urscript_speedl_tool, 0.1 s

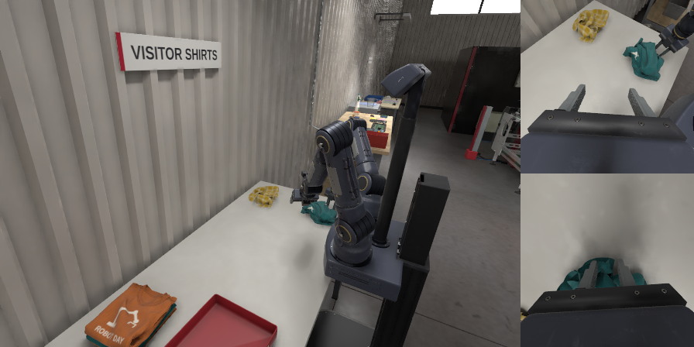R 475 862 1531, -9 99 10, 69 14 -71, 36. L 222 642 1193, -5 70 71, 100 0 7, 80. Base. Camera 889, 2 39 92, 100 -4 0

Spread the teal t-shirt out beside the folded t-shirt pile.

speedl(in_tool([0.000, 0.000, 0.000, 0.00, 0.00, 0.00]), a=5) # right
rq_move(172) # right
speedl(in_tool([0.000, 0.000, 0.000, 0.00, 0.00, 0.00]), a=5) # left
rq_move(69) # left
set_base([0.000, 0.000, 0.00])
